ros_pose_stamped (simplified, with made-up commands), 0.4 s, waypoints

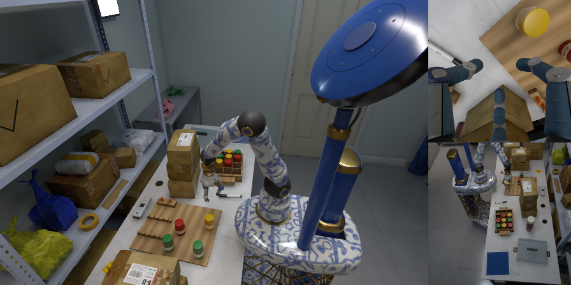R 371 -59 157, 1 -1 -100, 94 34 0, 56, tips 0 -36 146, 32 18 146, -32 18 146. Base. Camera 145 749 1041, 20 -81 -56, -98 -21 -3
pose: {position: {x: 0.3709, y: -0.0595, z: 0.1568}, orientation: {x: 0.573, y: 0.820, z: -0.003, w: 0.006}}
gripper: {position: 0.0563}
thumb: {thumb_x: 0.0000, thumb_y: -0.0357, thumb_z: 0.1460}
index: {index_x: 0.0318, index_y: 0.0176, index_z: 0.1461}
middle: {middle_x: -0.0317, middle_y: 0.0180, middle_z: 0.1464}
base: {forward: 0.0000, left: 0.0000, turn_left: 0.000}

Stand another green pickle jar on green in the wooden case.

pose: {position: {x: 0.3750, y: 0.0934, z: 0.1592}, orientation: {x: 0.572, y: 0.820, z: 0.000, w: 0.003}}
gripper: {position: 0.0562}
thumb: {thumb_x: 0.0000, thumb_y: -0.0350, thumb_z: 0.1460}
index: {index_x: 0.0310, index_y: 0.0172, index_z: 0.1460}
middle: {middle_x: -0.0311, middle_y: 0.0181, middle_z: 0.1463}
base: {forward: -0.0001, left: 0.0001, turn_left: 0.000}
